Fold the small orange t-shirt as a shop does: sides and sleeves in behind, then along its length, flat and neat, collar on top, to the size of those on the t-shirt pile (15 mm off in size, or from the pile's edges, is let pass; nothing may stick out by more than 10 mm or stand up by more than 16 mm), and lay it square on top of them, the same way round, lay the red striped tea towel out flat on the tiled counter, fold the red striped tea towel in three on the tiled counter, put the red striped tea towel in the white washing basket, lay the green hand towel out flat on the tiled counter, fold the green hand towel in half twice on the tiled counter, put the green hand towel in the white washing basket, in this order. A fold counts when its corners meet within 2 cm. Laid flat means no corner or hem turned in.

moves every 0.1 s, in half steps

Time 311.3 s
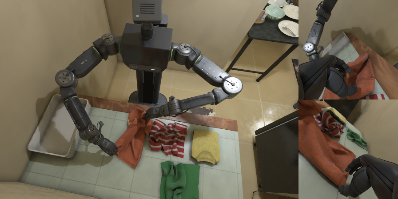C562 R449749300503600499587497450037t513515604i518564605m504564605r489565602l477566592e395680372 L508731344492600500599508492032t513483604i518438605m503438605r490438602l476437592e604674360

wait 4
R502498501
hold
hold
hold
R501500503
R501504503
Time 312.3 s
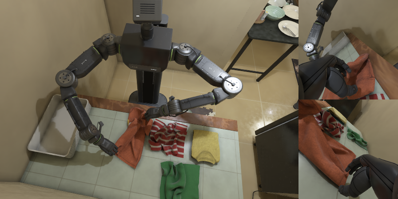C562 R449749299502600499587497450037t513515604i518564605m504564605r489565602l477566592e395680372 L508731344492600500599508492032t513483604i518438605m503438605r490438602l476437592e604674360

R501508503
R501512503
R501514503
R501514503
R499512502
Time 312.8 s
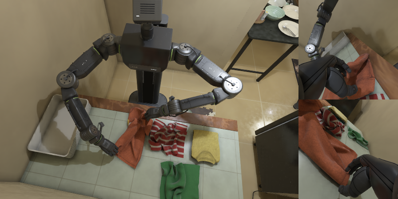C562 R450752299503600499587497450037t513515604i518564605m504564605r489565602l477566592e396682372 L508731344492600500599508492032t513483604i518438605m503438605r490438602l476437592e604674360

R499512502
R498514504
R500514504
R501514503500502500500
R501512503
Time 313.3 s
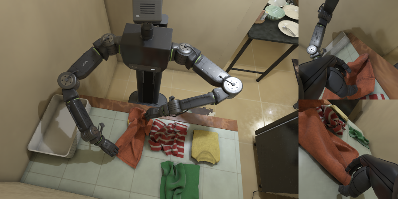C562 R449755299503600499586497450037t513515604i518564605m504564605r489565602l477566592e397684371 L508731344492600500599508492032t513483604i518438605m503438605r490438602l476437592e604674360

R501512503
R501512503
R501514503e506504496
R499514502
R499514502
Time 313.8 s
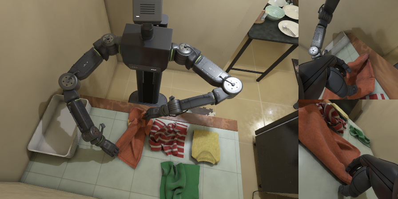C562 R450758299503600499586497449036t513515604i518564605m504564605r489565602l477566592e397685371 L508731344492600500599508492032t513483604i518438605m503438605r490438602l476437592e604674360

hold
R499498502
hold
R499498502
Ri500501500m499500501
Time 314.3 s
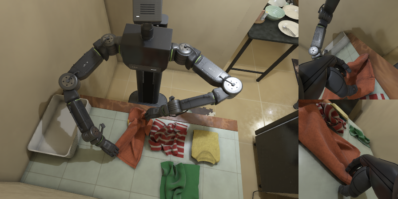C562 R450758299503600499586497449036t513515604i518564605m504564605r489565602l477566592e397685371 L508731344492600500599508492032t513483604i518438605m503438605r490438602l476437592e604674360

hold
Ri500501501
Rt500505500i500496500m500496500r500495500l500494500
R502500501i500495500m500495500
R504500500i500494500m500495500r500495500l500494500
R504500500t500504500i500495500m500495500r500496500l500495500
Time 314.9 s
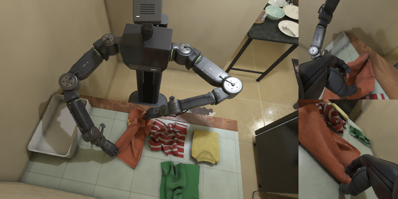C562 R450758299503600499586497449027t513519604i518559605m503559605r489559602l477560592e397685371 L508731344492600500599508492032t513483604i518438605m503438605r490438602l476437592e604674360

R505500498i500495500m500495500r500496500l500495500
R507500499t500503500i500494500m500495500r500496500l500495500
R507500499t500504500i500495500m500495500r500496500l500495500
R507502499t500504500i500494500m500495500r500496500l500495500
Rt500504500i500494500m500495500r500496500l501495500
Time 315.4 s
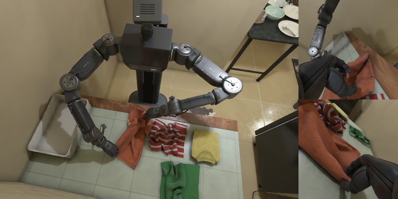C562 R452758298503600499586497449014t513525604i518551606m503551605r489553602l476552592e399685370 L508731344492600500599508492032t513483604i518438605m503438605r490438602l476437592e604674360

R504502500t500504500i500494500m500495500r500496500l501495500
R504502500t500504500i500494499m500496500r500496500l500495500
R502504501t500505500i500493499m500495500r500496500l500495500
Rt499505500i500494499m500495500r500495500l500495500
Rt499506499i500495499m500495500r500495500l500495500
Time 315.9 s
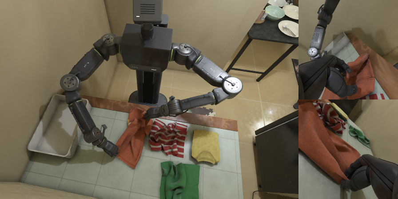C562 R452758298503600499586497449005t513527605i518544606m503545605r489546602l477544592e399685369 L508731344492600500599508492032t513483604i518438605m503438605r490438602l476437592e604674360

Rt500508499i500494499m500495500r500495500l500495500
Rt500503499m500495500r500495500
Rt500504499m500499500r500495500
Rt502520493i498491496m501495497r500496500
Rt504536483i497484492m501491495
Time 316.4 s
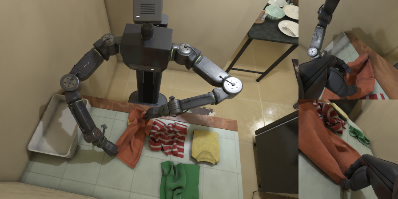C562 R452758298503600499586497449002t513528605i518543606m503542605r489539602l477540592e399685369 L508731344492600500599508492032t513483604i518438605m503438605r490438602l476437592e604674360

Rt507545472i497477487m501488493
hold
hold
Ri497475486m500487493
L499498502
R501500503 L488490502500498500500
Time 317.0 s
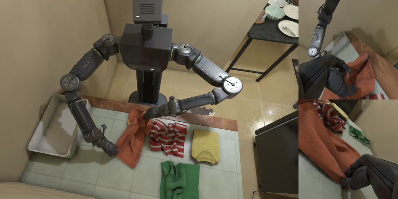C562 R452758298503600499586497449001t513530605i518544606m504543606r489539602l477540592e399685369 L508731344492600500599508492032t513483604i518438605m503438605r490438602l476437592e604674360

R501494503t506543472 L475478502500496500500
R501488503 L462470503500494500500
R499482502 L455466504500492500500
R499478502m500486492 L447464506500492500500
R500476500500498500500 L446462505499492502500
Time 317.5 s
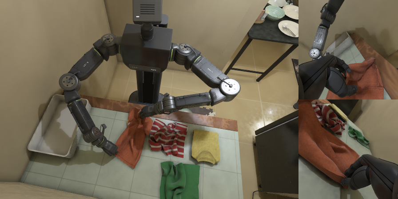C562 R452755298502600499586497449001t513530605i518544606m504543606r489538602l477540592e399684370 L500725344492600500600508497032t513483604i518438605m503439605r490438602l476437592e599671355

R500476500i497474486 L440466507499492502500
R498476499 L437472506499490502500e446476464
R498476499 L430480505499490502500
R497474497t506543472 L427486508500490500500
R496472494 L423490508500490500500
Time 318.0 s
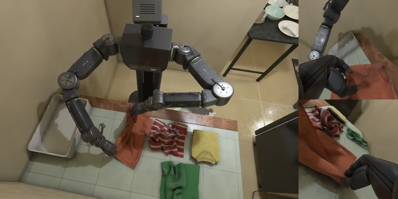C562 R452750297502600499587497450000t513530605i518543606m504543606r489538602l477540592e398682370 L486720345492600500600508504032t513483604i518438605m503439605r490438602l476437592e587667347

R492472492500498500500 L418492508499490502500
R491474492m501485492 L415492509499490502500
R489476489 L413494511499490502500
R488480488498498499500m501485492 L415496511499490502500e411498475
R487486486t506544472 L415498511499490502500e411500479
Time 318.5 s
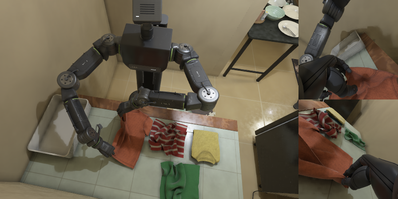C562 R449745294503600499587497451000t513530605i518543606m503543606r489538602l477540592e398680369 L467719346492600499599508511032t513483604i518438605m503439605r490438602l476437592e569666340

R485494485498498499500i497474485 L419504511499490502500e413504485
R483500484 L421510512499492502500
R480506481498498499500 L424516511498492504500
R481510479 L425522512498494504500
R481512479 L432526512498494504500
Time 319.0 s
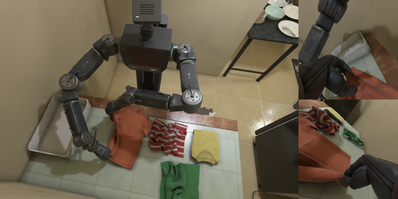C562 R445746290504600498588496452000t513531605i518544606m503543607r489538602l477540592e400683368 L450722348491600499598509517032t513483604i518438605m503439605r490438602l476437592e552668337

R482514481500498500500 L436530512499494502500
R483514484499498497500 L441530512498494504500
R486516487 L443530511498494504500
R487518490497500497500 L448530510498494504500e447526508
R489520491497498497500e523518488 L454532511498496504500
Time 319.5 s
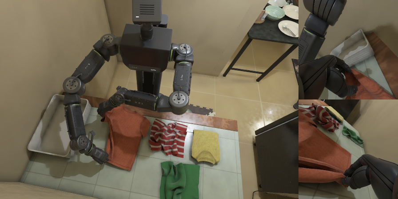C562 R441750286506600498588494453000t513531605i518544606m503543607r489538602l477540592e404687366 L437728350489599498597511521032t513483604i518438605m503439605r490438602l476437592e538674338

R491522492497498497500 L459532511498496504500
R491524492497498497500 L463530510498496506500
R493524495497500497500 L468530508
R494524498497500497500 L473528508e474540511
R497516501 L482520507499498502500
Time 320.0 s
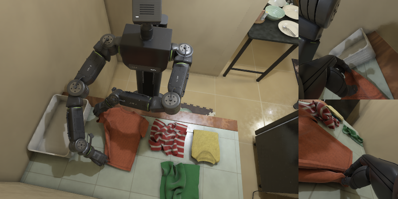C562 R439755284509600496588490454000t513531605i518544606m503543607r489538602l477540592e408691365 L429735351487599497596513523032t513483604i518438605m503439605r490438602l476437592e530680340

R499508502
L498502504
hold
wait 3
R504496502 L504498500
hold
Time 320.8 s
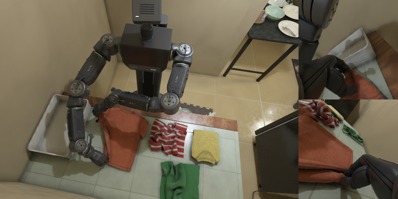C562 R439756284509599496588490454000t513531605i518544606m503544607r489538602l477540592e409692365 L428736352487599497596513524032t513483604i518438605m503439605r490438602l476437592e529683341

hold
L504498502
hold
hold
L515488500499502502500
L528478497
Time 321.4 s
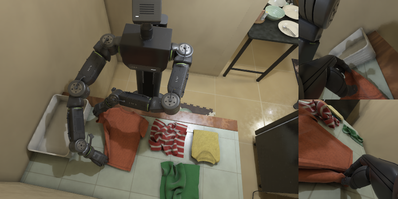C562 R439756284509599496588490454000t513531605i518544606m503544607r489538602l477540592e409692365 L429735351487599497596514524032t513483604i518438605m503439605r490438602l476437592e530683341

L540470493498504504500
L545468491498506504500
L550470491498506504500
L551474492499508502500
L554480491499508502500
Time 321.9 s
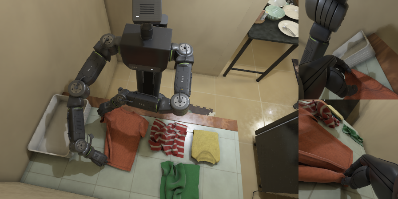C562 R439756284509599496588490454000t513531605i518544606m503544607r489538602l477540592e409692365 L439729349484599496597516519032t513483604i518438605m503439605r490438602l476437592e540679338

L555486489500508504500
L558496488499506506500
L561504485499506508500
L563514486499506508500
L563522486501508509500e571512507
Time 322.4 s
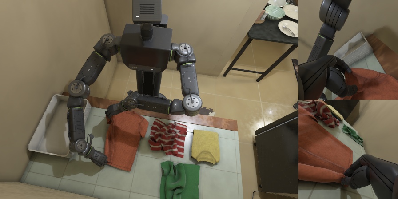C562 R439756284509599496588490454000t513531605i518544606m503543607r489538602l477540592e409692365 L450729346479598496597521515032t513483604i518438605m503439605r490438602l476437592e555679338

L560528487500508511500e568514509
L556530485500508511500e567514511
L553534488499506508500e560516513
L548536490499504508500e551516513
L543540492499504506500e540518513
